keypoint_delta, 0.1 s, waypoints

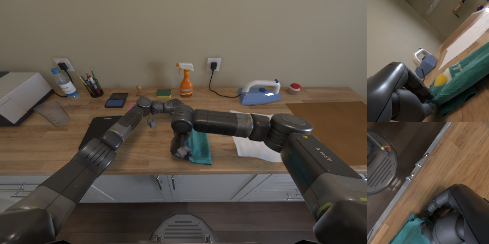R 25 536 288, 58 82 1, -82 58 3, 1, tips 16 42 122, 21 57 125, 4 57 124, -13 53 122, -28 55 109. L 8 531 531, 57 79 24, -80 60 -7, 0, tips 14 -37 125, 18 -53 126, 3 -53 126, -13 -47 122, -28 -49 110. Base. Head 0 48. Camera 1481, 0 74 67, 100 0 0

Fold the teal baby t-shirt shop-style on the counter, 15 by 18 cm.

R480505500495503500503498500t501513494i499490496m500496498r500501500l500501500 L480507500504498501497503501t504474490i501515494m501508496r500500500l500500500 B499500500 E499499
